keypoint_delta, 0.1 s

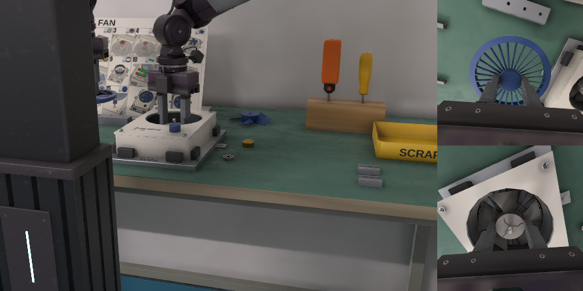R -102 288 1060, 0 100 -1, 86 0 -51, 48. L -314 220 1113, 0 100 0, 100 0 -7, 37. Base. Camera 337, 0 31 95, 100 0 0

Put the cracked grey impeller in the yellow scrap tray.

R500495500508499495492499505 L500500500490500500509500499 B500500500
